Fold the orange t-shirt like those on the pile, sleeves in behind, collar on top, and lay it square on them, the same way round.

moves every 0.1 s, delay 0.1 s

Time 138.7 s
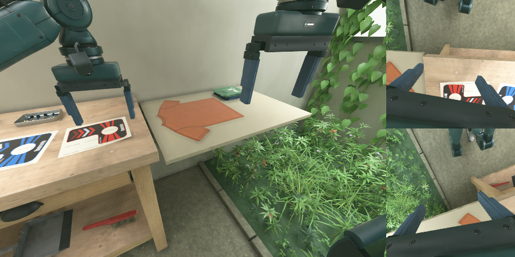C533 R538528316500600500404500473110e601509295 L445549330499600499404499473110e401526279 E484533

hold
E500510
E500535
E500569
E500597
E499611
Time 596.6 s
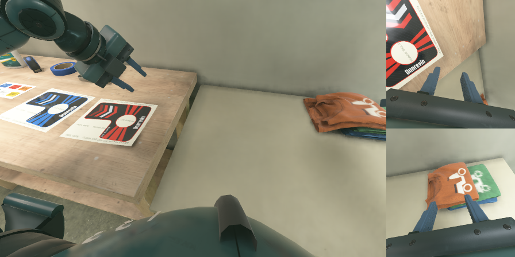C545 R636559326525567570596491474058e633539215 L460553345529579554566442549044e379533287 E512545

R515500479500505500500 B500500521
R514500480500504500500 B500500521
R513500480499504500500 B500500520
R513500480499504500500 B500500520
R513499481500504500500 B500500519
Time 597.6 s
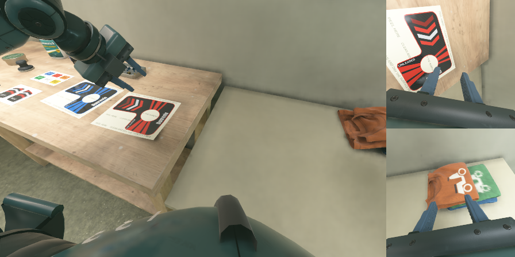C545 R650559303535567566591491460058e629544195 L460552345529579554566442549044e378533287 E512545

R509500483500503500500 B500500515
R509500484500503500500 B500500515
R508500485500503500500 B500500514
R507500485500503500500 B500500514
R507500486 B500500513
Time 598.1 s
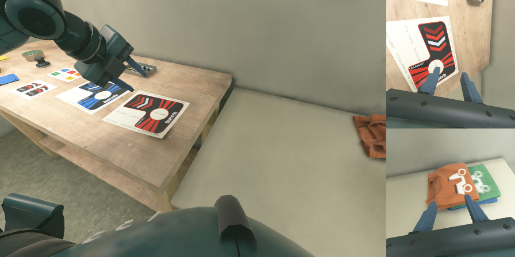C545 R654559295539567564589491455058e626545189 L460553345529579554566442549044e379533287 E512545

R506500487500502500500 B500500512
R506500487500503500500 B500500511
R505500488 B500500511
R504500489500502500500 B500500510
R504500490e496505494 B500500509
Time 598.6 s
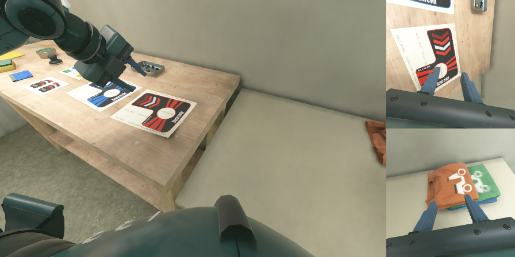C545 R658559287542567562587491451058e623546183 L460553345529579554566442549044e378533287 E512545

R505500491500502500500e497505496 B500500509
R504500492 B500500508
R503500492499502500500 B500500507
R503500493 B500500506
R502500494 B500500505
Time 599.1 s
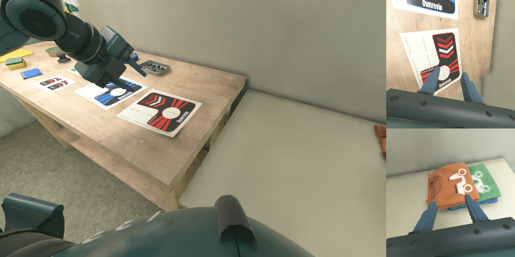C545 R660559283543567560585491448058e621548181 L460553345529579554566442549044e379533287 E512545

R502500495500501500500 B500500504
R502500496 B500500504
R501500497
R501500498 B500500502
R501500498
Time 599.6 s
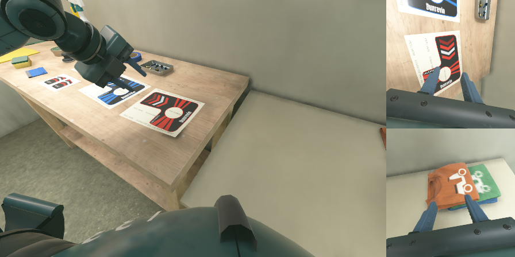C545 R660559280544567560585491447058e620548179 L460553345529579554566442549044e379533287 E512545

hold
hold
hold
E492498
E470493
E438485
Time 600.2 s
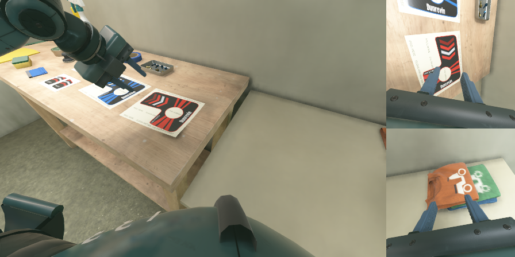C545 R660559281544567560585491448058e620549179 L460553344529579554565442549044e378533287 E512545

E405476
E377469
E359465
E352463
E358465
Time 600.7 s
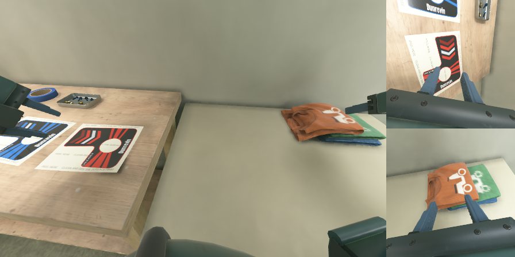C538 R615562351510567574599491495058e629551243 L409556311499579561534442574044e365536221 E483538

E375469
E402475
E436484
hold
hold
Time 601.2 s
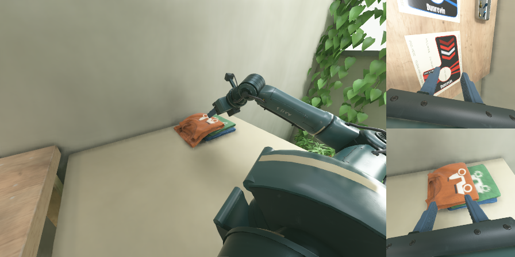C529 R519566395464567565583491555058e594555316 L377559241463579549483442580044e394540143 E447529

hold
hold
hold
hold
R501501505499500501500
R501502510497500502500
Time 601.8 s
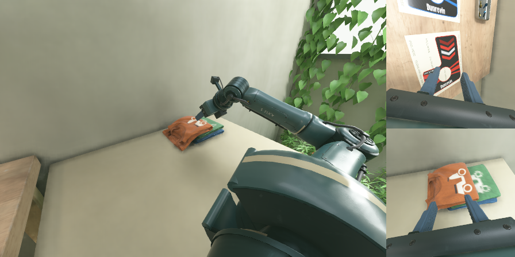C528 R511566396461567563581491559058e590555321 L376560235461579547479442579044e398540138 E444528

R500503513496500503500
R500503514496500504500
R501503515495500504500
R501503517495500504500
R501504518495500504500
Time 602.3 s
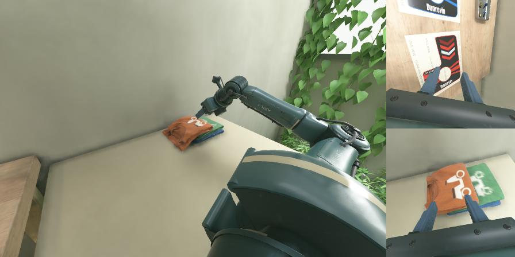C528 R512568405456569557581503559058e587554325 L376560235461579547479442579044e398540138 E444528

R501504518495500505500
R501504519494500505500
R501503519494500505500
R501503520494500504500
R501503520494500504500
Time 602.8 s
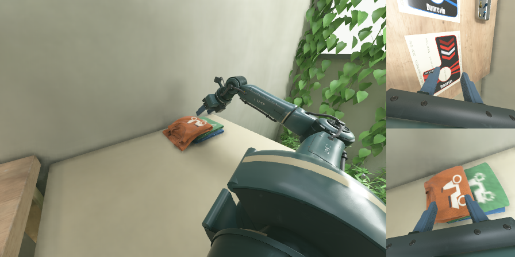C528 R512569414450571550580515558058e584553329 L376560235461579547479442579044e398540138 E444528

R501504519494500505500
R502504519495500505500
R502504519495500504500
R501504519495500504500
R500504518495500504500
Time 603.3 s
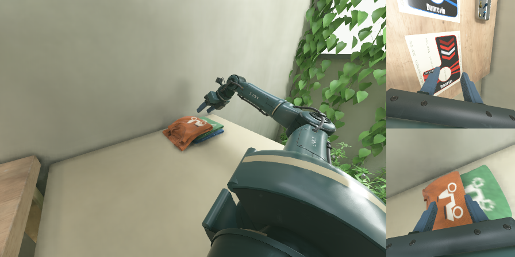C528 R513571424443571542577528557058e577550335 L376560235461579547479442579044e398540138 E444528

R501503517495500504500
R501503516495500504500
R501503515495501504500
R501503513496500503500
R501503511497500502500
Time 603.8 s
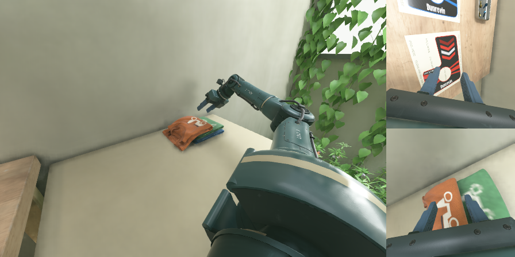C528 R513573433438570535575540553058e568548342 L376560235461579547479442579044e398540138 E444528

R500502507498500501500
hold
hold
hold
R499504498500500501500
R497509496499499501500
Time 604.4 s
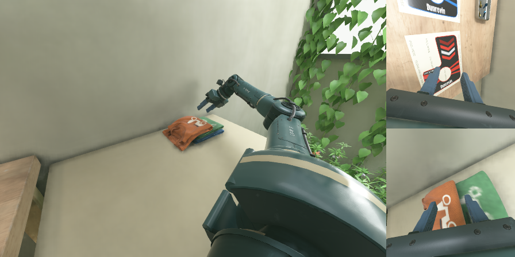C528 R513573436436570533574542553058e564546345 L376560235461579547479442579044e398540138 E444528

R496511496499498501500
R495511496
R496510496500498501500
R497510497499498501500
R497510498499499501500
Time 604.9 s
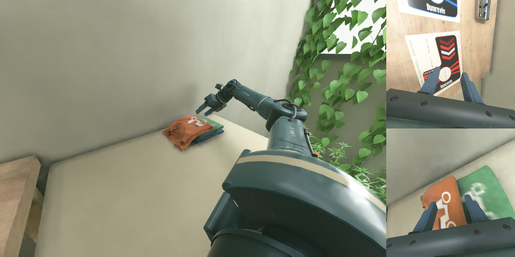C528 R511578433434569531571544555058e565547344 L376560235461579547479442579044e398540138 E444528

R496509497499499501500
R497509497
R498509498500499500500
R498509499
R498509499
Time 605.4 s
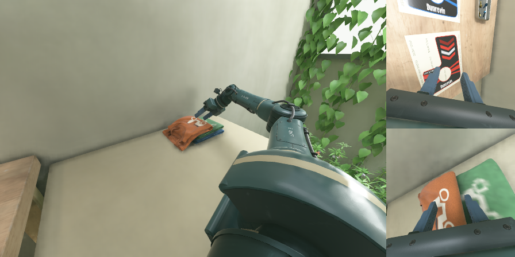C528 R510583432433568529570545555058e565548344 L376560235461579547479442579044e398540138 E444528

R497508499
R497508500
R497508500
R498507500
hold
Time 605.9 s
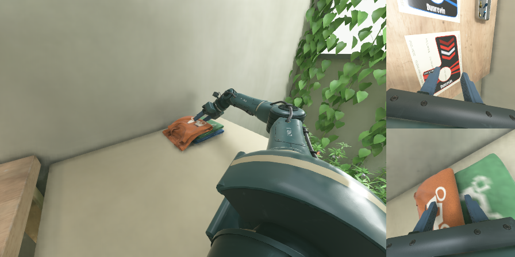C528 R508588432433568529570545556058e565548344 L376560235461579547479442579044e398540138 E444528

hold
hold
hold
hold
R496502498499500501490
R493503496499500501480
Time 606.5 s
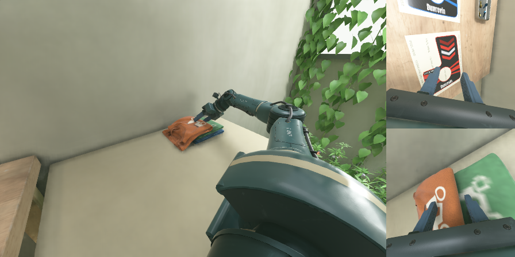C528 R508588432433568529570545555058e565548344 L376560235461579547479442579044e398540138 E444528

R492504495
R494503496499499500480
R496503497
R496502497500500501490
R496502497
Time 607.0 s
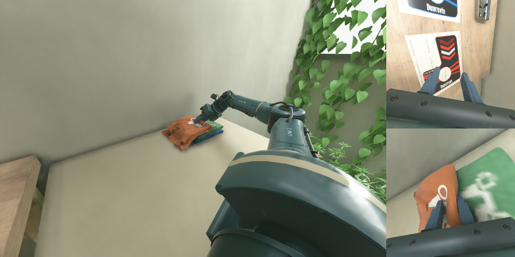C528 R506589430433568528570546555029e566548344 L376560235461579547479442579044e398540138 E444528

R496501497500500501497
hold
R499501499499500500500
hold
R500500500500500500491
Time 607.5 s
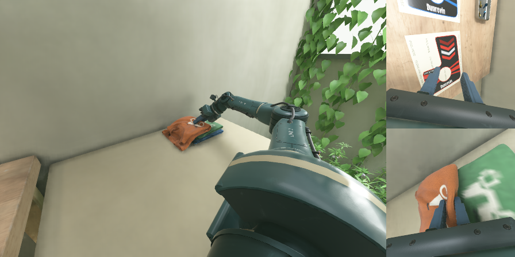C528 R504590429432567528569547555018e566548343 L376560235461579547479442579044e398540138 E444528

hold
hold
hold
R500501501500500500495
R500501500500500500495
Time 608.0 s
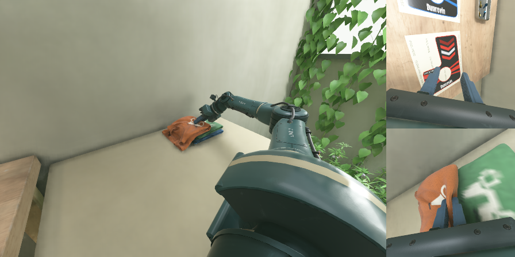C528 R504590429432567528569547555007e567548343 L376560235461579547479442579044e398540138 E444528

hold
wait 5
R501500501
R502499502
R502498502
R503497502
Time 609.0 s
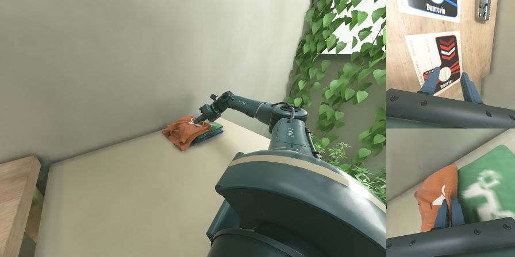C528 R504589429431567528569547555007e566548343 L376560235461579547479442579044e398540138 E444528

R503497502
R503498502
R503499502
R503499502500500499500
R503500502
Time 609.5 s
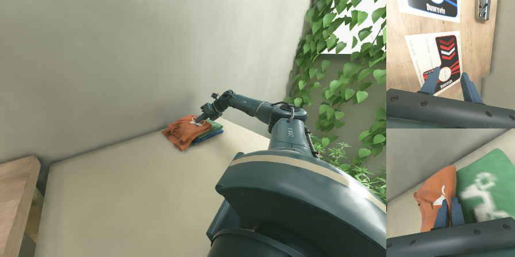C528 R506588430432567528569547555007e566548343 L376560235461579547479442579044e398540138 E444528

R504500503
R505500503
R505500503
R505500503
R505500504501500499500
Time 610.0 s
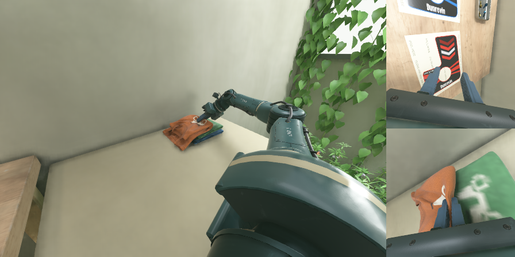C528 R508588432432568528569547555007e565548344 L376560235461579547479442579044e398540138 E444528

R505500504
R506500504
R507500504
R506500504
R506500505
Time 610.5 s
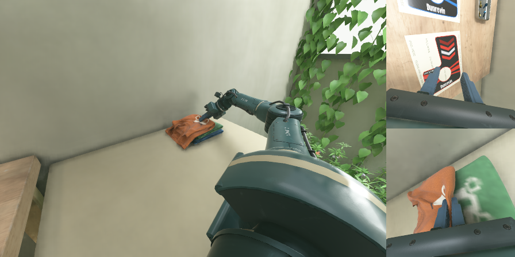C528 R511588434433568528569546556007e564548345 L376560235461579547479442579044e398540138 E444528

R507500505
R507500505501500499500
R508500505
R508500505
R508500505
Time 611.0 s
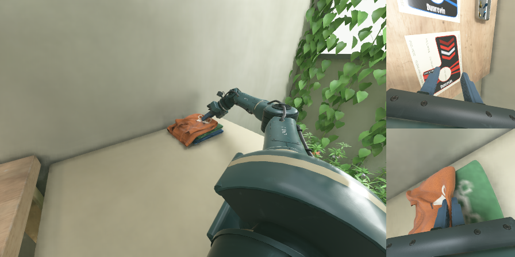C528 R515588436433568529570545556007e562548346 L376560235461579547479442579044e398540138 E444528

R508500506500501499500
R509501506
R509501506
R509501506
R505500504
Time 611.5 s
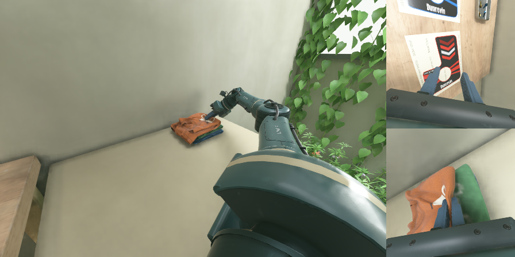C528 R520588439434569529570544556007e557548348 L376560235461579547479442579044e398540138 E444528

hold
hold
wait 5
R503500502501500499500
R505501504502500498500
R504501505502500498500
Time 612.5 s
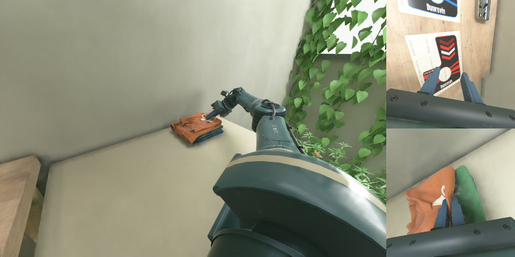C528 R521588440434569530571543556007e555548349 L376560235461579547479442579044e398540138 E444528

R503501505502500498500
R504501504502500498500
R504501503502500498500
R503501503502500498500
R502501503503500498500
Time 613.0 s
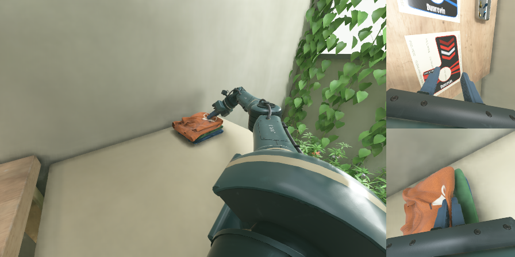C528 R523588442436570532572539558007e553548350 L376560235461579547479442579044e398540138 E444528

R502502502503501497500
hold
R501501501501500499500
R501502501
hold
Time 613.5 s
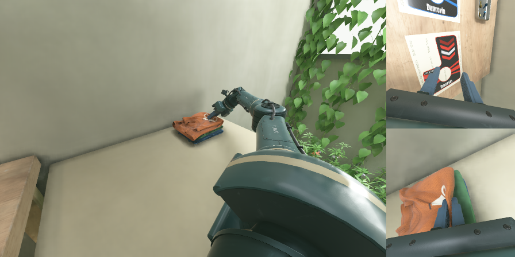C528 R524589443439571535573535558007e555548349 L376560235461579547479442579044e398540138 E444528

hold
hold
R502501502501500498504
R504500503503500497515
R505499503503501497500
R504498503503501497515
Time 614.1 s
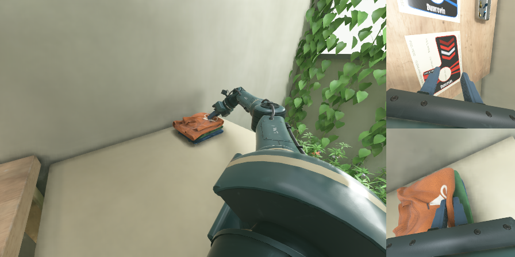C528 R525589444441571537574531559022e556548348 L376560235461579547479442579044e398540138 E444528

R504498502503500497500
R504498501504500497513
R503496501504500498500
R503495500503500498504
R503495499502500498500
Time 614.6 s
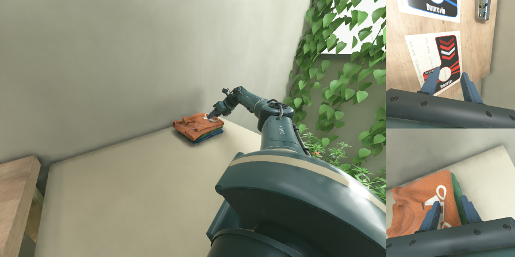C528 R527588445444572542576524560046e560548346 L376559235461579547479442579044e398540138 E444528

R504494498503500498500
R505491497503500498500
R505489496503500499503
R506488495503500499500
R506488494503500499500
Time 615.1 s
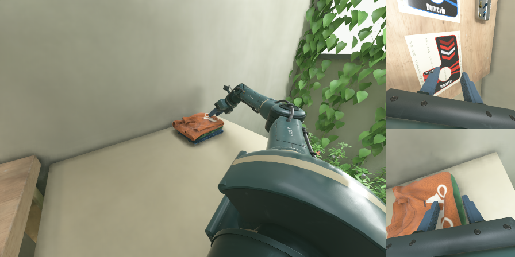C528 R529584443447572545577518561049e565548344 L376560235461579547479442579044e398540138 E444528

R505487494502500499500
R505487494502500498503
R505488492502500498500
R504489491502500497500
R502489490501500497500
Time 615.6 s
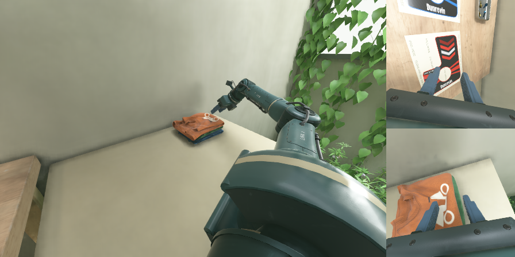C528 R532577440449571548577513562052e572548340 L376560235461579547479442579044e398540138 E444528

R500488488501500498503
R499488486502500498500
R497488485502500497500
R495489484501500497500
R494489482501500497504
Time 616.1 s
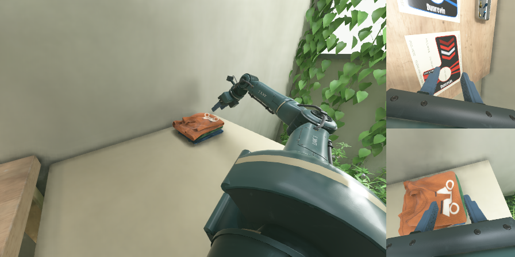C528 R532571433454573551578507562055e578549335 L376559235461579547479442579044e398540138 E444528

R493489480501500497500e508504492
R492488480501499497500e507504493
R491488479501499498500e507503493
R491489480501500498500
R495493487
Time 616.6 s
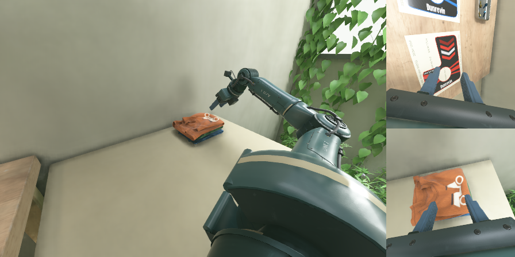C528 R528565422457574552578501562059e582550330 L376559235461579547479442579044e398540138 E444528

hold
hold
hold
R494501495502500495500
R489502490504500490496
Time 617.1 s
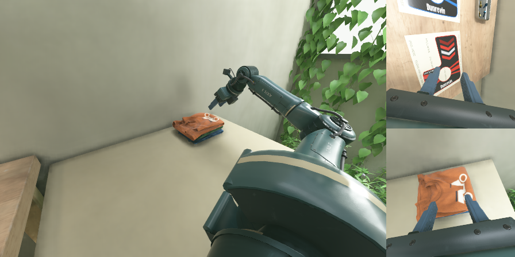C528 R527563419458574553579500562059e583551329 L376559235461579547479442579044e398540138 E444528

R487502488505500489500
R488503488505500489494
R489504488504500489500
R489504489504500489497
R489504490504500489500
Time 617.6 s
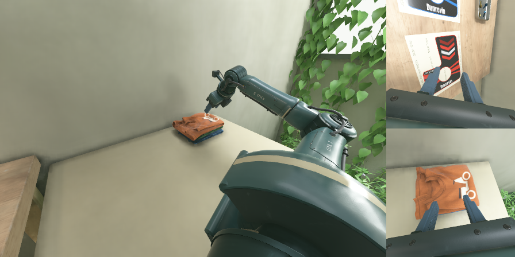C528 R521565413475577559576478561049e583549330 L376559235461579547479442579044e398540138 E444528

R489504490504500489500
R490504491504500489500
R490505491505500489495
R490505491505500489500
R491506492504500489500
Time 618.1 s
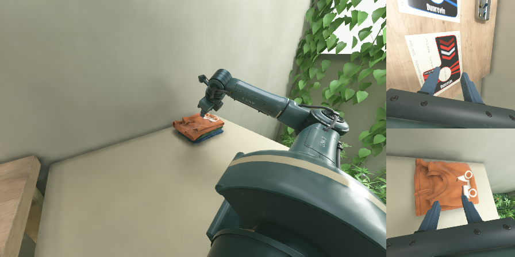C528 R516567408490575565570459558044e580548332 L376559235461579547479442579044e398540138 E444528

R491506493504501490500
R491506493504501491496
R491506493504501492500
R491507493504501492500
R491507493505501492500
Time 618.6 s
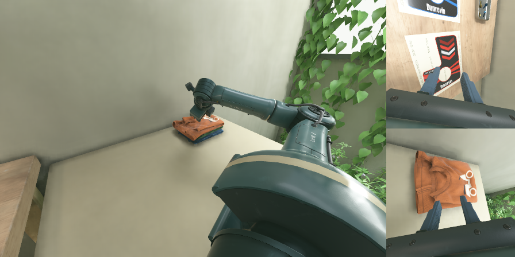C528 R511570404505570571562442553040e576547337 L376559235461579547479442579044e398540138 E444528

R492508494505502492496
R492509494504502492500
R492510494504501491500
R493510495504501491500
R493510495504501492496
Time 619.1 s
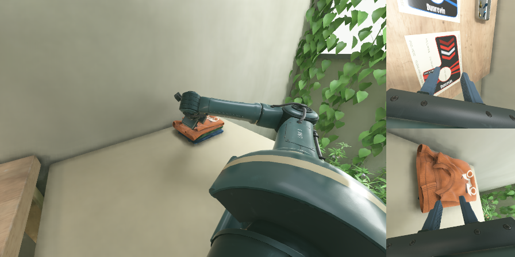C528 R506574401517562576553429546036e569547341 L376559235461579547479442579044e398540138 E444528

R492510495505501492500
R493511495505502492500
R493512496504502492500
R494510497504501492500
R497506498
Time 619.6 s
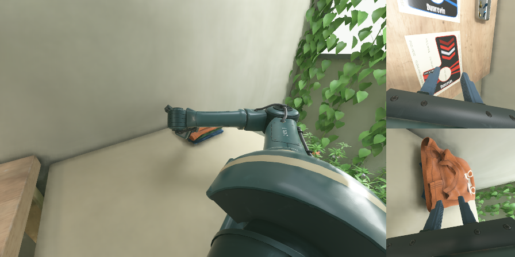C528 R502580398528552580542418539032e561549346 L376559235461579547479442579044e398540138 E444528

R499502499501500498497
R500500500500500500497
hold
hold
hold
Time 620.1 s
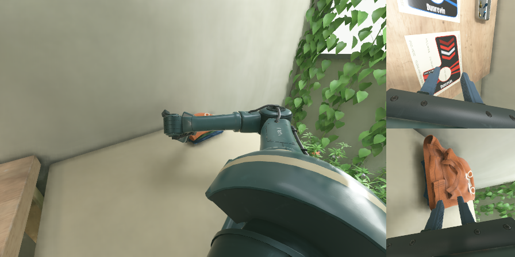C528 R501581398531549581539415536029e559550347 L376559235461579547479442579044e398540138 E444528

R502503504
R504506508
R505507509
R504506508
R504506507
